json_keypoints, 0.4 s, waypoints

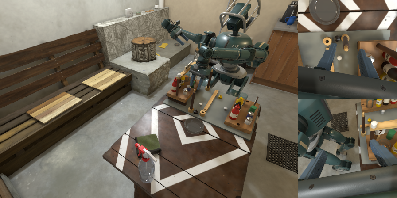R 325 -257 340, -25 79 -57, 95 30 0, 92. L 650 79 229, 20 -1 -98, -8 -100 0, 45. Base. Camera 1406 485 784, -52 -58 -63, -73 68 -3
{"right": {"points": [355.6, -351.5, 408.1, 271.9, -274.3, 340.5, 379.0, -240.3, 340.1]}, "left": {"points": [625.9, 80.3, 346.5, 647.0, 46.3, 228.8, 652.2, 111.4, 229.0]}, "base": [0.0, 0.0, 0.000]}

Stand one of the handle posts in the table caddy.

{"right": {"points": [355.7, -351.7, 408.0, 272.0, -274.4, 340.4, 379.0, -240.4, 340.0]}, "left": {"points": [627.6, 81.1, 302.8, 648.5, 51.4, 184.9, 652.7, 108.6, 185.2]}, "base": [0.0, 0.1, 0.000]}
